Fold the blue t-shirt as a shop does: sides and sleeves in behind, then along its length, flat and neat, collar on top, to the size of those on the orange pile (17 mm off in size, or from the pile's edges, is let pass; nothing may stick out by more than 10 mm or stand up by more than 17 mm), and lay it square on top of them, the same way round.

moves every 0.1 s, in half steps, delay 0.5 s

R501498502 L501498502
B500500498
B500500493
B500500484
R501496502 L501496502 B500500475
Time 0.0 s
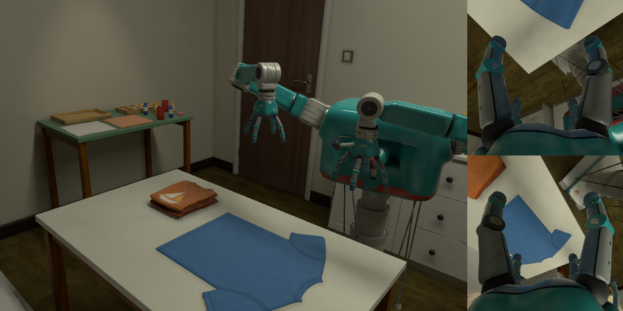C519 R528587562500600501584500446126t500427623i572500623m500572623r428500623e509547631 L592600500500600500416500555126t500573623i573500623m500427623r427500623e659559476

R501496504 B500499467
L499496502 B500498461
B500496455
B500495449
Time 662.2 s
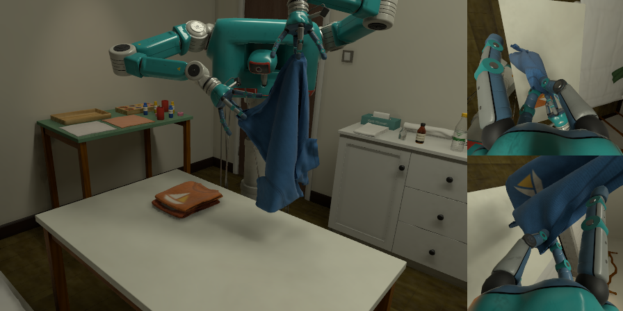C519 R508564541571556458466475409000t500499624i581500620m500512627r425500622e402530591 L546518532502591458503458409000t500496621i576500622m500489627r424500622e614484569

R490462493500500523500 L514498502
R490460493500500523500 L514498502
R491460493500500523500 L514498502
R494460492498500522500 L513498504
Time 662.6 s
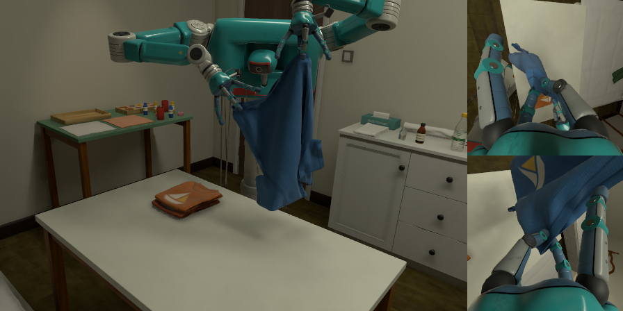C519 R504557539561568459472470409000t500499624i581500620m500512627r425500622e403519587 L549518532502591458503458409000t500496621i576500622m500489627r424500622e617485570

R496460493498500520500 L513498504
R498460493500500521500 L514498502
R498460493500500521500 L514498502
R498462493498498520500 L512498501
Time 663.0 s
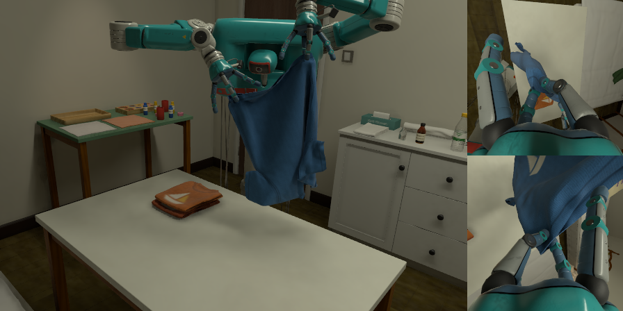C519 R501550538549577459478465409000t500499624i581500620m500512627r425500622e405509583 L552518532502591458503458409000t500496621i576500622m500489627r424500622e620485570

R500462494499498518500 L512498501
R502462494499500518500 L512496501498500501500
R504464495499500518500 L512498503
R504464495500500516500e528466489 L512498503
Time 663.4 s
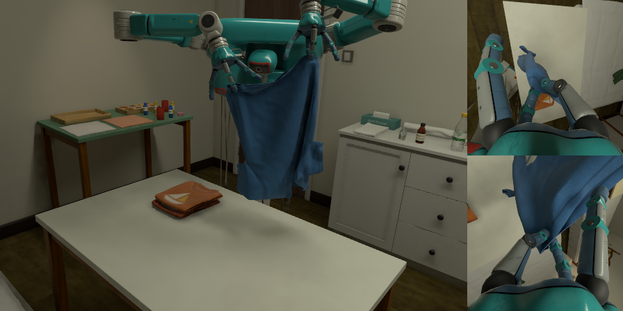C519 R500541536536584459485462409000t500499624i581500620m500512627r425500622e410501579 L555518532502591458503458410000t500496621i576500622m500489627r424500622e623486571

R504466495500500516500 L510496503
R504466495500500516500 L510498503
R504468495498500514500 L510498503
R505470495498500514500 L510498503
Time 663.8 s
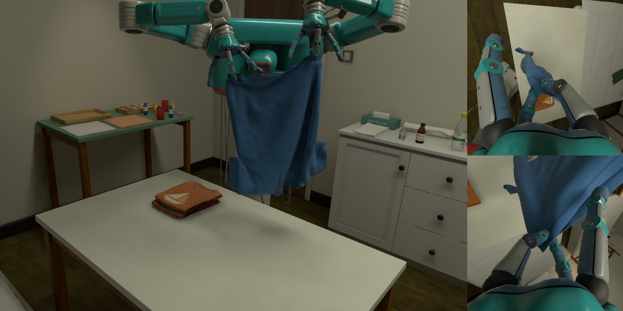C519 R500534534524588459491460409000t500499624i581500620m500512627r425500622e416494575 L558518532501590457503457410000t500496621i576500622m500489627r424500622e625486572

R505472497499500512500 L508498502
R505474497499500512500 L508498502
R507476498499500510500 L506496502
R506478500500500508500 L506496502
